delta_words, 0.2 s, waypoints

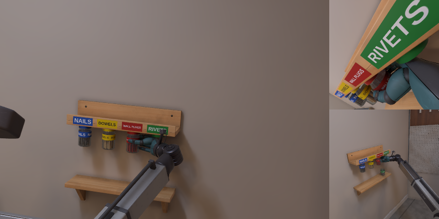R -99 456 1800, -97 0 25, 25 0 97, 50, tips 15 12 123, 21 77 123, 4 77 123, -12 78 120, -28 75 107. Base. Camera 1588, 1 17 98, 100 -7 0

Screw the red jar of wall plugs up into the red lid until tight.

R right 1 away 1 ccw 10 close 15t501521495i500489499m500493498r499497499l500499500 B500500500
